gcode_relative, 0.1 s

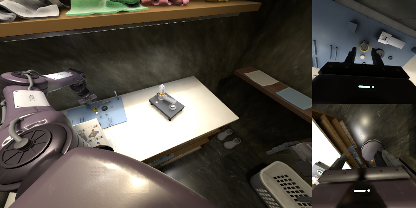R 355 -300 294, 0 0 -100, -87 -50 0, 110. L 332 702 54, 0 0 -100, 91 -41 0, 46. Base. Camera 122 39 683, 56 31 -77, 48 -88 0

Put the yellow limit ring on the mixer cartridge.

T2 G91 G1 X1.4 Y-0.4 Z0.0 A-0.1 B0.1 C0.5 S46.3
